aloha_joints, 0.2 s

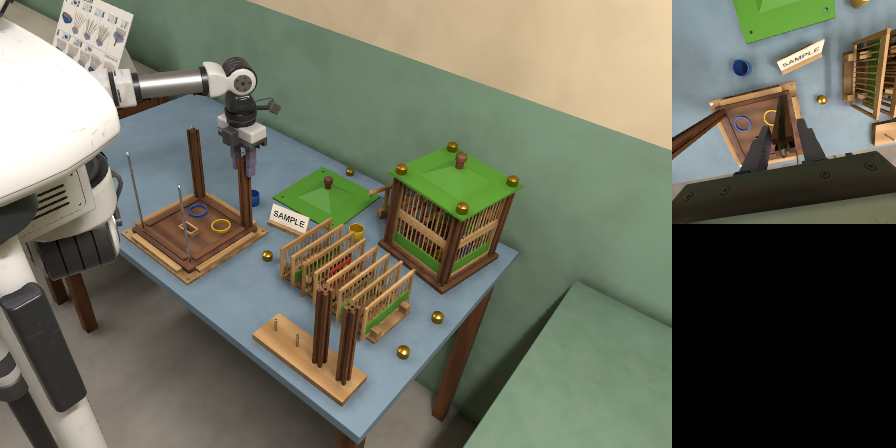R joints -71 94 89 101 86 90 -29, 722 182 203, 1 0 -100, -1 -100 0, 36. Torso joints 678. Base. Camera 13 -609 889, 63 46 -63, 63 -78 7
[-1.242, 1.632, 1.551, 1.755, 1.508, 1.572, -0.509, 0.32, 0.678, 0.000, 0.000, 0.000]

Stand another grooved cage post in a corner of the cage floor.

[-1.241, 1.681, 1.497, 1.749, 1.452, 1.616, -0.509, 0.32, 0.678, 0.000, 0.000, 0.000]
